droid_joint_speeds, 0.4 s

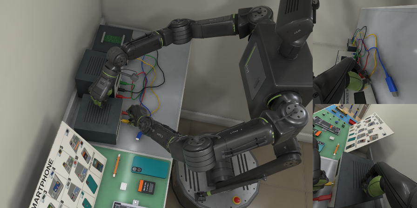R joints 67 11 -62 49 74 -54 -25, 645 -25 118, 4 4 -100, 61 79 6, 0, tips 11 40 121, 17 50 123, 7 45 63, -10 43 56, -22 42 51. L joints 88 22 -130 85 46 2 -3, 530 7 42, 56 -14 -82, 18 98 -4, 0, tips 19 -37 125, 17 -52 126, 7 -44 63, -10 -43 56, -22 -42 51. Torso joints 460. Base. Camera 563 750 1345, -10 -53 -84, -100 5 8

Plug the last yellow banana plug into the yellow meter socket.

[0.00, -0.03, 0.01, -0.06, 0.01, 0.01, -0.04, 1.00, 0.000, 0.000, 0.000, 0.000, 0.000, 0.000, 0.000, 0.000, 0.000, 0.000, 0.000, 0.000, 0.000, 0.000, 0.000, 0.00, -0.02, -0.01, -0.03, 0.01, 0.03, 0.02, 1.00, 0.000, 0.000, 0.000, 0.000, 0.000, 0.000, 0.000, 0.000, 0.000, 0.000, 0.000, 0.000, 0.000, 0.000, 0.000, 0.000, 0.000, 0.000, 0.000]
